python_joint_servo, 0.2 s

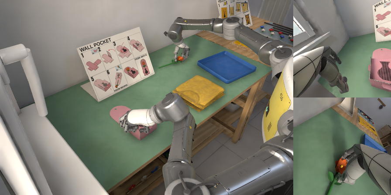R joints 64 72 -74 49 -104 93 -59, 604 -646 20, 10 12 -99, -63 -76 -16, 42, tips 14 21 134, 26 80 135, 7 79 135, -11 44 72. L joints 68 64 -74 133 31 -84 107, 626 172 148, 23 -11 -97, -95 -24 -20, 31, tips 14 -18 123, 16 -83 124, 6 -47 80, -11 -43 72. Torso joints 616. Base. Camera 380 790 858, 23 -74 -64, -95 -31 2
right.servo_j([1.122, 1.251, -1.299, 0.855, -1.822, 1.617, -1.027])
right.gripper.move(0.042)
right.move_thumb(0.014, 0.021, 0.134)
right.move_index(0.026, 0.080, 0.135)
right.move_middle(0.007, 0.079, 0.135)
right.move_ring(-0.011, 0.044, 0.072)
left.servo_j([1.193, 1.109, -1.293, 2.323, 0.545, -1.461, 1.861])
left.gripper.move(0.031)
left.move_thumb(0.014, -0.018, 0.123)
left.move_index(0.016, -0.083, 0.124)
left.move_middle(0.006, -0.047, 0.080)
left.move_ring(-0.011, -0.043, 0.072)
torso.move(0.616)
base.move(0.000, 0.000, 0.000)

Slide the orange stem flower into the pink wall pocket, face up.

right.servo_j([1.122, 1.248, -1.299, 0.851, -1.823, 1.618, -1.028])
right.gripper.move(0.026)
right.move_thumb(0.014, 0.018, 0.134)
right.move_index(0.025, 0.080, 0.135)
right.move_middle(0.007, 0.074, 0.135)
right.move_ring(-0.011, 0.044, 0.071)
left.move_middle(0.006, -0.047, 0.081)
